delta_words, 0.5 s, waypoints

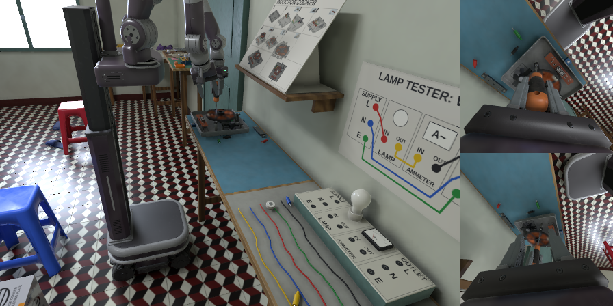R -71 334 1105, 19 90 40, -96 25 -12, 48. L -47 387 1310, 0 100 0, -82 0 58, 33. Base. Camera 603, 2 49 87, 100 -5 0

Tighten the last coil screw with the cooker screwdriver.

R right 0 tipaway 0 L right 1 down 7 away 1 ccw 47 close 10 B500500500
